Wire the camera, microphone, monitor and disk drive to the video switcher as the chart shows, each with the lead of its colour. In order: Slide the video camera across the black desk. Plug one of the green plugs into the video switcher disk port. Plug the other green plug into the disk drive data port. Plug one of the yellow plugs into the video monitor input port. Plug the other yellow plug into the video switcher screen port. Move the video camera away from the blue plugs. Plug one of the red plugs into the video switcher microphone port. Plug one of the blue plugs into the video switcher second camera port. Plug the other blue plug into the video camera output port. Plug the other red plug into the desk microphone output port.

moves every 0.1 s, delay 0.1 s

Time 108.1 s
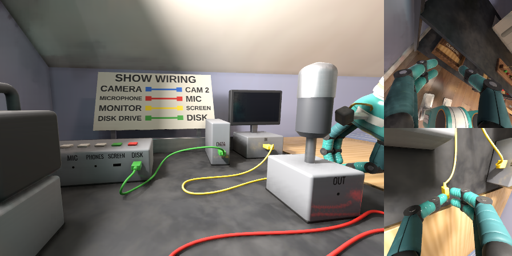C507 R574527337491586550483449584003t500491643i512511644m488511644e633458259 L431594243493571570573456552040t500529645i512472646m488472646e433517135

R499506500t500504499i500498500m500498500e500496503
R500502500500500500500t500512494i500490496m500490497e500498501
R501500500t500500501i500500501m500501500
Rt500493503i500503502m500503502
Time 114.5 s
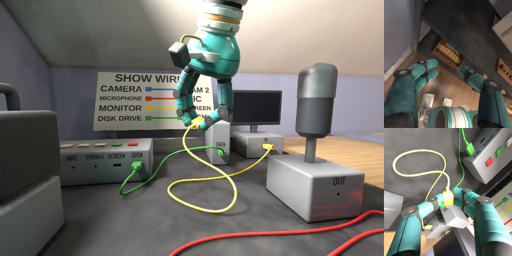C507 R500504331483590540419465547013t500485644i512515646m488516646e581432318 L431594243493571570573456552040t500529645i512472646m488472646e433517135

R450512484489473491500e450504513
R454518486487475489500e447510512
R461523490487477488500
R467528492488479487500
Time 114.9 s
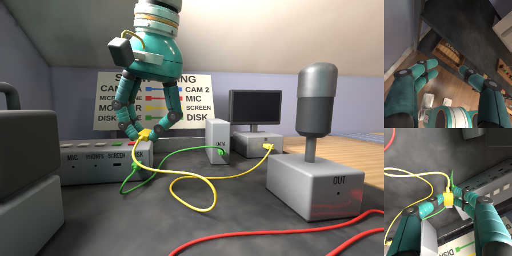C507 R478509323484597518403481515013t500485644i512515646m488516646e558433324 L431594243493571570573456552040t500529645i512472646m488472646e433517135

R476529495490483488500
R483527496493487490500
R489520498496492493500
R493513499498495496500
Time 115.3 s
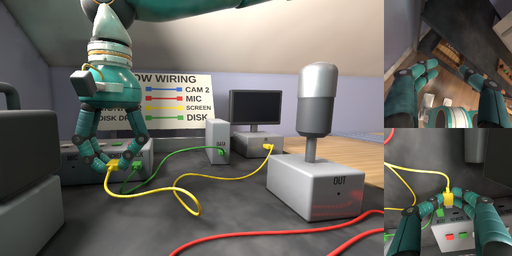C507 R467521320499600500400499491013t500485644i512515646m488516646e539443326 L431594243493571570573456552040t500529645i512472646m488472646e433517135

hold
hold
R500500500500500500500
hold
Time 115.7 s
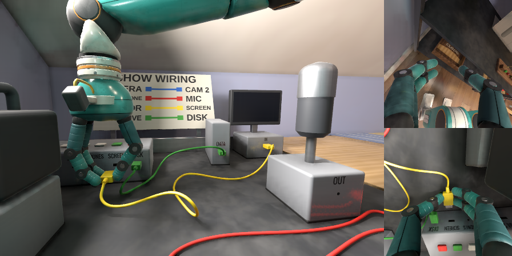C507 R466524319503600498401503487013t500485644i512515646m488516646e535445326 L431594243493571570573456552040t500529645i512472646m488472646e433517135

hold
R499500506500499501500
R498501512501498502500
R497501516502498503500
